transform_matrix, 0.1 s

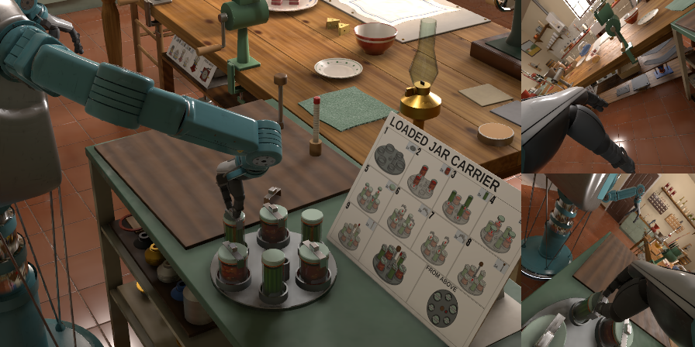R 286 -531 122, 0 0 -100, 27 96 0, 5, tips 15 33 124, 15 61 125, 7 45 63. L 435 333 137, 0 0 -100, -97 -23 0, 96, tips 15 12 123, 21 -106 124, 4 -106 125. Base. Camera -605 -1576 1036, 58 63 -52, 73 -68 -1
right matrix: -0.962 0.272 0.002 0.286 0.272 0.962 0.004 -0.531 -0.001 0.004 -1.000 0.122; gripper: 0.005; thumb: 0.015 0.033 0.124; index: 0.015 0.061 0.125; middle: 0.007 0.045 0.063
left matrix: 0.229 -0.973 0.001 0.435 -0.973 -0.229 -0.002 0.333 0.002 -0.001 -1.000 0.137; gripper: 0.096; thumb: 0.015 0.012 0.123; index: 0.021 -0.106 0.124; middle: 0.004 -0.106 0.125
base: 0.000 0.000 0.000

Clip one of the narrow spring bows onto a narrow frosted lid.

right matrix: -0.962 0.272 0.001 0.286 0.272 0.962 0.004 -0.531 0.000 0.004 -1.000 0.122; gripper: 0.008; thumb: 0.015 0.031 0.124; index: 0.015 0.062 0.125
